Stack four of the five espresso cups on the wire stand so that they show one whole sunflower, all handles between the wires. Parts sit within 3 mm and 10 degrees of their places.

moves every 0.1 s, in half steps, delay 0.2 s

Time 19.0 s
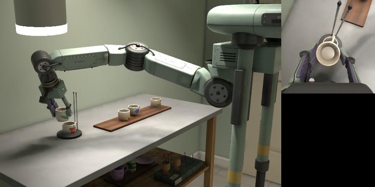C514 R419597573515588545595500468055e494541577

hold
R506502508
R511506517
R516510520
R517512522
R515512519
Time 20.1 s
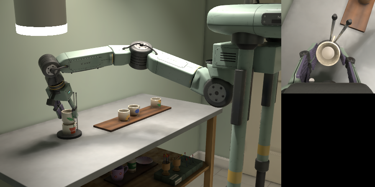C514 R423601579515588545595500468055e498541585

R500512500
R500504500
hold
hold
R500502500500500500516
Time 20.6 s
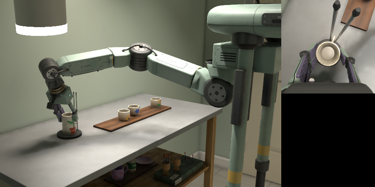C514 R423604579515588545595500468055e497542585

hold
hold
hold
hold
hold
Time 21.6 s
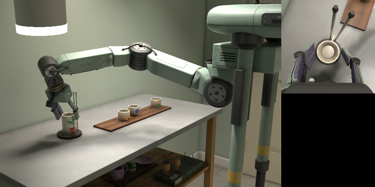C514 R423601578515588545595500468071e497542584

R534440557500496500500
R546442582500494500500
R550448592500494500500
R551452594500496500500
R551454594499496498500
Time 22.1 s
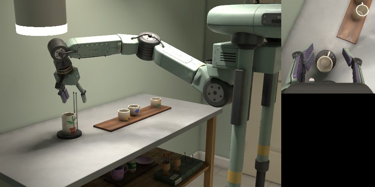C514 R430586591513588545596500472076e506532591

R553458592499494498500
R557464592
R562472588500496500500e572498550
R569480591502494499500e579504553
R574490588502494499500e582500546
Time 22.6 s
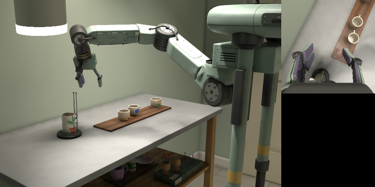C514 R444574615511588545597500476076e524524604

R576496581499496498500e584498540
R583506577499496498500e586520546
R586514575500496500500e592528544
R590522572500494500500e598522535
R591526567502494499500
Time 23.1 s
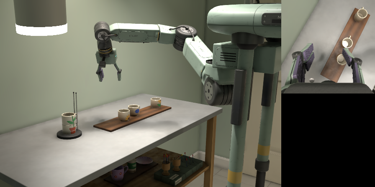C514 R465573637508588546598500481076e547526617

R590534562502496499500
R592540558499496498500
R593542556499494498500
R595542555
R593544556500496500500
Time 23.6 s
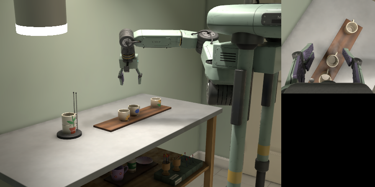C514 R489582655506588547599500486076e573531624

R592544554500494500500
R585544551500494500500
R580546550499496498500e571536491
R558544540499496498500
R530536526
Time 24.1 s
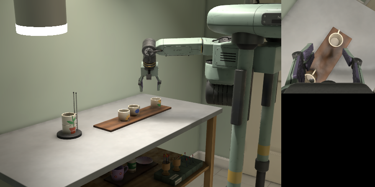C514 R513593669504588547600500492076e597537623

R509522510
R502510503
hold
R500500500
hold
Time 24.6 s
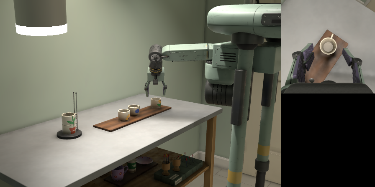C514 R519600674503588547600500493076e604543622

R501508504
R501520509
R500534514500502500500
R501542519
R501542516
R500538514
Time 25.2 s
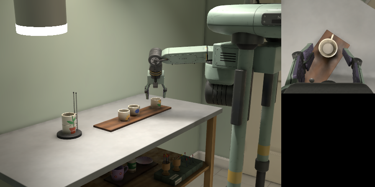C514 R519605676504588547600500492076e604545623

R501526512501500502490
R500516507
R502508503500500500471
R501504502
R500504500
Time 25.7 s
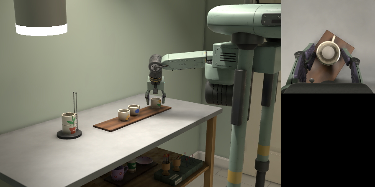C514 R519613679504588547600500492066e603549624

R500502500
hold
hold
R500488500
R499470498
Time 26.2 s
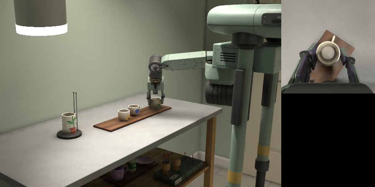C514 R519613679504588547600500492055e603549625

R496448493500502500500
R488436482
R473438456500504500500
R458452430500504500500
R447470415502504499500e458478506
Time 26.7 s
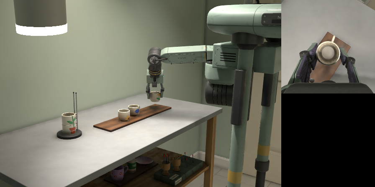C514 R518602676504588547600500491055e602544624

R444482410500506500500
R441488405
R442490407499504498500
R441490405499504498500
R442490407500506500500
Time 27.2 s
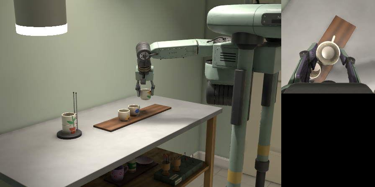C514 R504595653506588547599501487055e592538625

R443490408
R441490405498504501500
R443490408497504499500e416494496
R442490407500504500500
R441490405500506500500
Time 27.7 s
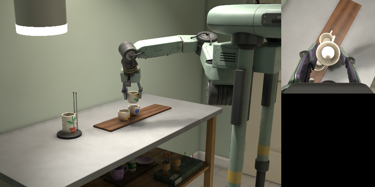C514 R488593628508588546598500483055e572533625

R441490405
R442488407498504501500
R442490407498504501500
R441490409500504500500
R439490409500504500500
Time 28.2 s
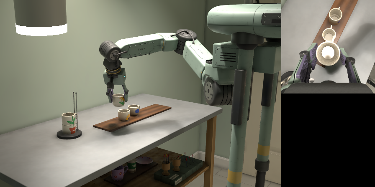C514 R473590602510588546598500478055e547530620

R437488410500504500500
R434490412500504500500
R429490420500504500500
R423490424499504503500
R418490439499504503500
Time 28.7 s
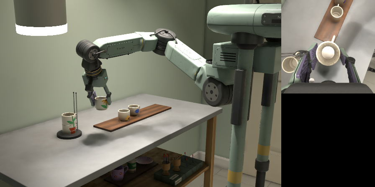C514 R456587579513588546597499474055e523529606

R418492461
R416494486501502502500
R412496506501504502500
R414502519
R418506529499502503500
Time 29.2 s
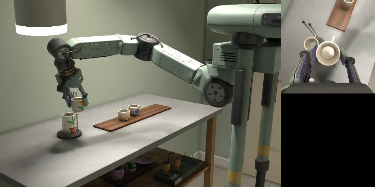C514 R434585567515588545595499470055e503532588

R442512529
R467512527
R488508518
hold
hold
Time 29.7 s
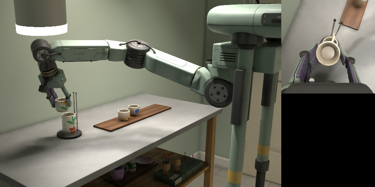C514 R418587573515588544595500468055e494538576

hold
R506502508
R513506515502502499500
R516510520
R517514522
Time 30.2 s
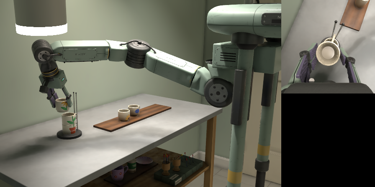C514 R419588574515588545595500469055e495539577

R515514519
R512512514
R506514508
R502518503
R500520500
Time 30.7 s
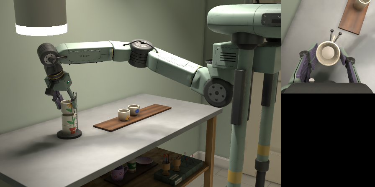C514 R423591579515588545595500468055e498539583

R500516500
R500508500
hold
hold
R500504500500500500516
hold
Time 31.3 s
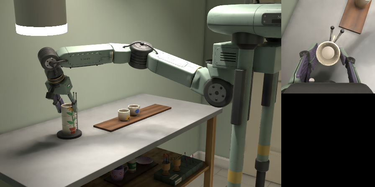C514 R423594579515588545595500468055e498540584

hold
hold
R500498500
hold
R499490496
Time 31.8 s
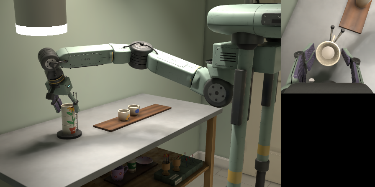C514 R423595579515588545595500468071e498541585

R497474488
R496460486
R497454495
R506460520500498500505
R520470551500494500500
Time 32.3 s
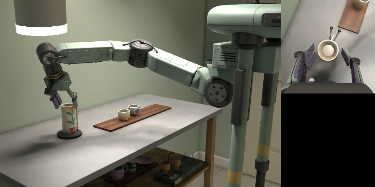C514 R422589577515588545595500468071e497539583

R529480572500492500500
R534492576500494500500
R541500569500494500500
R554506562499492498500
R571512558499492498500
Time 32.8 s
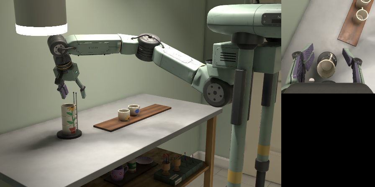C514 R429583592512588546596501473076e505533591

R585518554500492500500e585494573
R595524547500492500500
R602528540499492498500
R604528536499492498500
R603528532499492498500
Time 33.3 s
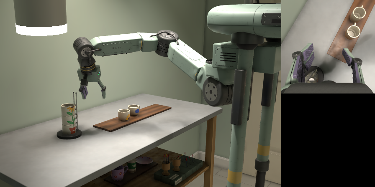C514 R450588607508588547598501481076e526531610

R601532531499492498500
R588536530499492498500
R568536526499494498500
R537534519
R509522510
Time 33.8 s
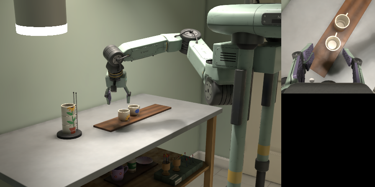C514 R476596615505588547599500489076e553530621

R501512504
hold
hold
R501514504
R501528512
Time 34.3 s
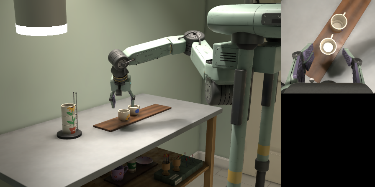C514 R478600617505588547599500490076e558532623

R502540518
R502544518
R503540515
R502532513500500500490
R501522509
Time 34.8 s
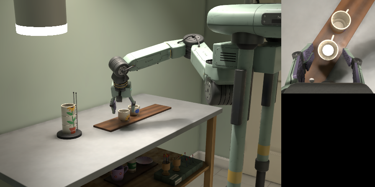C514 R479609621505588547599500489076e558535625

R501512504500500500471
R499506503
hold
R500502500
hold
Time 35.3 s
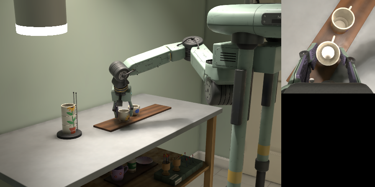C514 R479613622505588547599500489055e558538626

hold
R500488500
R500472500
R497452495500502500500
R492438488500504500500
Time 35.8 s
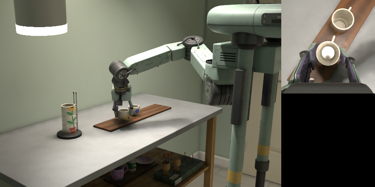C514 R479611622505588547599500489055e558537625

R481436472500504500500
R469444454500506500500
R455454436502506499500
R446460423502506499500e423488472
R441464416500506500500
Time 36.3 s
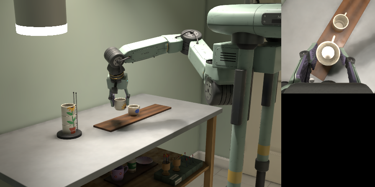C514 R474596615507588546599500485055e554531622

R441468416500506500500
R440468415500506500500
R440468415500506500500
R439468416501508502500
R436468415501508502500
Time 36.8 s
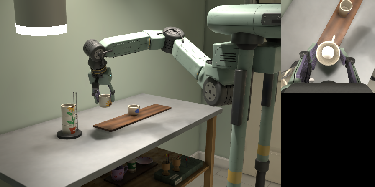C514 R459587593510588546598499480055e532527612

R434470419500506500500
R431470426498504501500
R431472438499504503500
R434476453501504502500
R437480475501504502500
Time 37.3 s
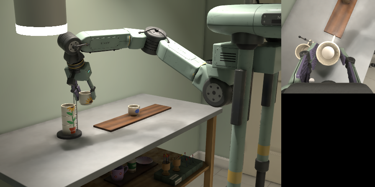C514 R441579572513588545596499474055e511527594

R440488500501504502500
R436494519501504502500
R435502532501504502500
R451508531
R471512525
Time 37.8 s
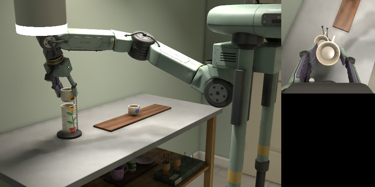C514 R424575569515588545595499469055e498530578

R488508515
hold
R499500503
hold
R501500502
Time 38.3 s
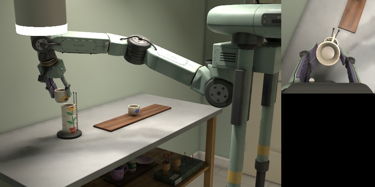C514 R418577573515588545595500469055e495534573

R506504508
R510506515
R516510520
R517512522
R516512520
R512512514499502498500
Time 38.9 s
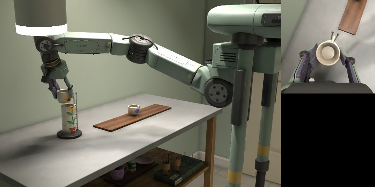C514 R421579576514588545595500469055e497533577

R507516507
R502520503
R501520502
R500516500
R500508500
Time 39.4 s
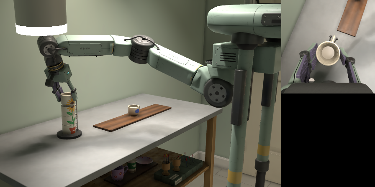C514 R423583579515588545595500468055e499534582

hold
R500502500
hold
R500502500500500500516
hold
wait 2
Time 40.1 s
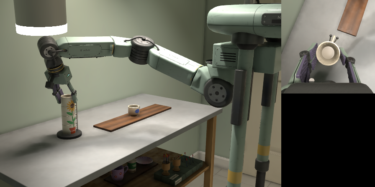C514 R423584579515588545595500468056e499535582

hold
hold
R499498498
R496482491
R495466482500500500505
R492458474
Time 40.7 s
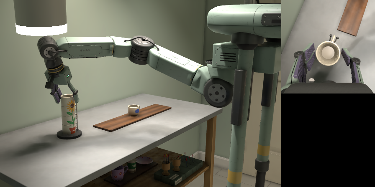C514 R423585579515588545595500468071e499535582

R490456471
R487460463
R485466457
R483472449
R481478443e482494437
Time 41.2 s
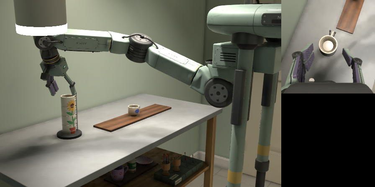C514 R421574572515588544595500468076e496532574

R483484449e487494441
R487488463e493494454
R492496481
hold
R500500500
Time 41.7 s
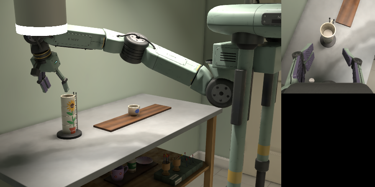C514 R417569559515588544595500468076e492531559

hold
hold
hold
hold
hold
